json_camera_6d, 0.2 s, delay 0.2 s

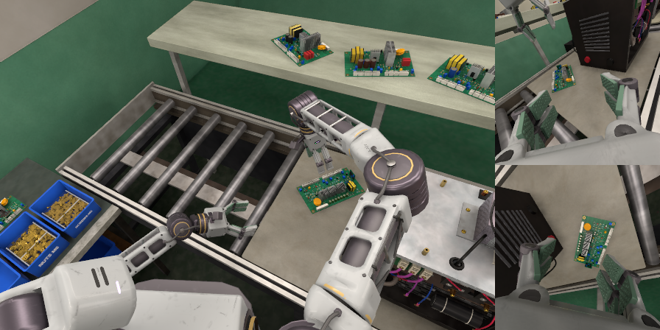R 247 -18 1074, 35 66 66, -23 -62 75, 82. L 2 180 1065, 93 -5 37, 28 74 -61, 86. Camera 1932, -12 -61 -78
{"right": {"position": [0.247, -0.018, 1.074], "rotation": [-0.908, 0.413, 0.066, -0.229, -0.622, 0.748], "gripper": 0.082}, "left": {"position": [0.002, 0.180, 1.065], "rotation": [0.245, -0.672, -0.699, 0.281, 0.739, -0.612], "gripper": 0.086}}

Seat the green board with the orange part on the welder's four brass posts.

{"right": {"position": [0.258, 0.031, 1.142], "rotation": [-0.807, 0.558, 0.192, -0.326, -0.692, 0.644], "gripper": 0.079}, "left": {"position": [0.033, 0.221, 1.110], "rotation": [0.226, -0.688, -0.689, 0.319, 0.721, -0.615], "gripper": 0.086}}
